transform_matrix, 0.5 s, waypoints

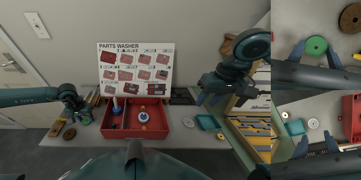R 340 -271 202, 0 -1 -100, 2 100 -1, 40. L 377 270 15, 1 0 -100, 1 100 0, 53. Base. Head 0 42. Camera 113 0 475, 74 0 -67, 0 -100 0
right matrix: -1.000 0.022 -0.002 0.340 0.022 1.000 -0.009 -0.271 0.002 -0.010 -1.000 0.202; gripper: 0.040
left matrix: -1.000 0.007 0.007 0.377 0.007 1.000 0.001 0.270 -0.007 0.001 -1.000 0.015; gripper: 0.053
base: 0.000 0.000 0.000
head: 0.000 0.734

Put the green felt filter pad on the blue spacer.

left matrix: -1.000 0.007 0.001 0.361 0.007 1.000 -0.001 0.238 -0.001 -0.001 -1.000 0.095; gripper: 0.048
